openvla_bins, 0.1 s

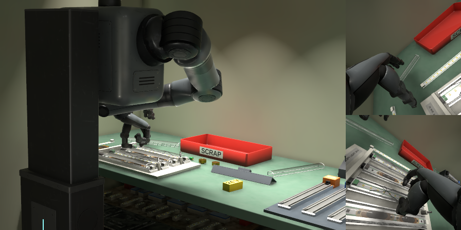R -127 116 1783, 0 99 14, 84 -8 54, 20, tips 17 22 107, 26 72 109, 6 44 75, -13 40 66. L -131 10 2024, -1 99 16, -73 10 -68, 96, tips 17 13 122, 29 -106 123, 6 -107 125, -18 -107 121. Base. Camera 1331, 2 -99 -16

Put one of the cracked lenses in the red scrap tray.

127 134 129 128 128 128 53 128 128 128 128 128 128 128 128 128 128 128 128 128 128 128 128 128 128 255 128 128 128 128 128 128 128 128 128 128 128 128 128 128 128
